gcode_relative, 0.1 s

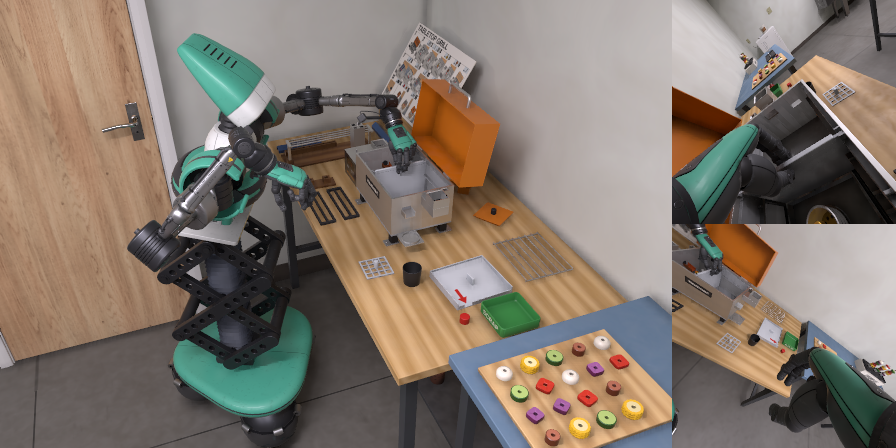R 309 -366 399, 0 0 -100, 94 33 0, 34, tips 15 22 125, 24 71 125, 7 71 125, -10 40 66, -21 39 59. L 550 201 174, 6 -8 -99, -49 87 -10, 1, tips 15 -37 124, 24 -53 126, 6 -54 126, -10 -43 56, -22 -42 50. Base. Camera 596 -1640 1265, -12 81 -58, 99 12 -4

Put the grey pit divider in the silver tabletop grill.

T2 G91 G1 X0.0 Y0.0 Z0.0 A0.0 B0.0 C0.0 S3.1
T2 M100 (index) 0.2 -1.1 -0.2
T2 M100 (middle) 0.1 -1.0 -0.2
